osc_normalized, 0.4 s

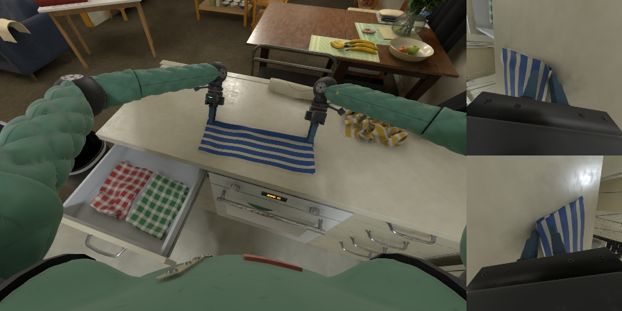R 665 -338 938, -57 15 -81, -78 20 58, 24. L 779 99 937, -56 15 -81, 79 -21 -58, 23. Base. Head 0 55. Camera 132 -2 1579, 57 0 -82, 0 -100 0

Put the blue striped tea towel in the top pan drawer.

[0.127, -0.031, 0.165, -0.029, -0.106, 0.000, 0.46, 0.127, -0.031, 0.166, -0.022, -0.103, -0.001, 0.45, 0.000, 0.000, 0.000, 0.000, 0.000]
